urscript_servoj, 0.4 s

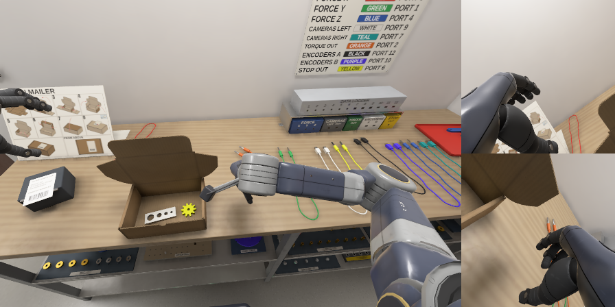R joints 28 72 -81 119 39 -103 60, 431 -75 1012, 4 -20 -98, 97 22 0, 56, tips 15 4 126, 19 92 127, 5 58 112, -12 62 114, -26 69 108. L joints 107 86 -60 118 97 -41 3, 450 361 1246, 64 -11 -76, -75 13 -65, 80, tips 15 1 124, 21 -94 126, 4 -94 125, -13 -94 122, -27 -94 107. Torso joints 605. Base. Head -5 44. Camera 114 -6 1470, 71 -6 -70, -9 -100 0
servoj([0.4904, 1.2568, -1.4074, 2.0780, 0.6732, -1.7975, 1.0539]) # right
rq_move(107) # right
set_thumb([0.015, 0.004, 0.126]) # right
set_index([0.019, 0.092, 0.127]) # right
set_middle([0.005, 0.058, 0.112]) # right
set_ring([-0.012, 0.062, 0.114]) # right
set_little([-0.026, 0.069, 0.108]) # right
servoj([1.8620, 1.4994, -1.0520, 2.0549, 1.6947, -0.7135, 0.0597]) # left
rq_move(44) # left
set_thumb([0.015, 0.001, 0.124]) # left
set_index([0.021, -0.094, 0.126]) # left
set_middle([0.004, -0.094, 0.125]) # left
set_ring([-0.013, -0.094, 0.122]) # left
set_little([-0.027, -0.094, 0.107]) # left
set_torso([0.605])
set_base([0.000, 0.000, 0.0000])
set_head([-0.0876, 0.7691])

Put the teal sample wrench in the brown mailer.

rq_move(64) # right
set_thumb([0.015, -0.012, 0.123]) # right
set_index([0.015, 0.106, 0.124]) # right
set_middle([0.006, 0.043, 0.076]) # right
set_ring([-0.010, 0.039, 0.071]) # right
set_little([-0.021, 0.039, 0.060]) # right
rq_move(43) # left
set_little([-0.028, -0.096, 0.107]) # left
set_base([0.000, 0.000, 0.0001])
set_head([-0.0899, 0.7687])
